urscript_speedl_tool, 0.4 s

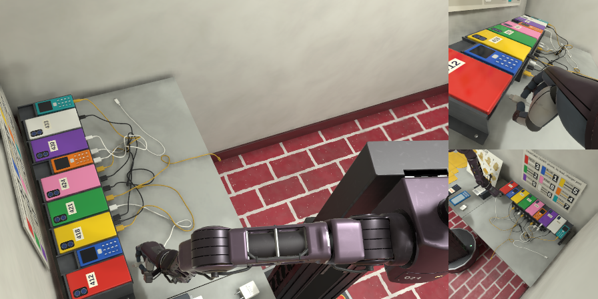R -69 1356 451, -39 91 -17, -39 1 92, 3, tips 15 28 90, 15 48 92, 6 38 53, -9 36 47, -18 35 43. Base. Camera 1450, 11 84 53, 99 -12 0

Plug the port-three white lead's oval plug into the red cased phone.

speedl(in_tool([0.010, 0.000, 0.004, 0.00, 0.00, 0.01]), a=5)
rq_move(255)
set_thumb([0.000, 0.000, 0.000])
set_index([0.000, 0.000, 0.000])
set_middle([0.000, 0.000, 0.000])
set_ring([0.000, 0.000, 0.000])
set_little([0.000, 0.000, 0.000])
set_base([0.000, 0.000, 0.000])
